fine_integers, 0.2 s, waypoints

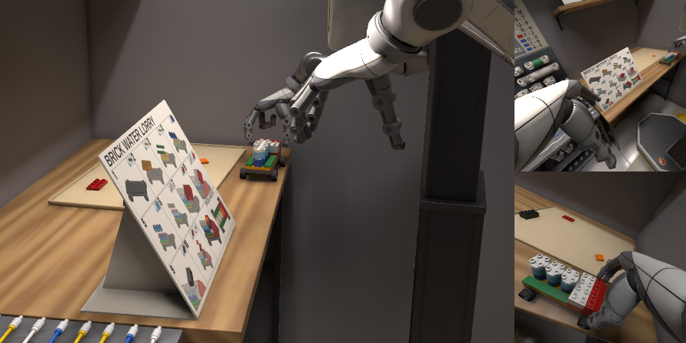R 371 -425 70, -2 22 -98, 100 6 0, 74, tips 11 4 134, 25 94 135, 8 94 135, -11 45 65. L 30 500 346, -7 -33 -94, -98 19 0, 104, tips 9 10 133, 25 -112 135, 6 -113 135, -11 -113 131. Base. Camera -87 1430 578, 24 -92 -30, -97 -26 2
37122,-42509,7048,-20382,-21573,-2245,7364,1105,445,13379,2540,9425,13505,771,9435,13484,-1084,4473,6480,3014,49976,34551,18139,-22046,3142,10370,877,993,13309,2486,-11245,13485,647,-11258,13531,-1136,-11323,13129,0,0,0

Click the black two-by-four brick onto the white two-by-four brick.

37124,-42575,7416,-20377,-21573,-2245,7438,1107,411,13379,2544,9707,13506,663,9719,13485,-1084,4374,7016,3001,49966,34522,18139,-22048,3141,10370,877,993,13309,2492,-11246,13485,647,-11258,13531,-1140,-11322,13130,-3,-1,-2
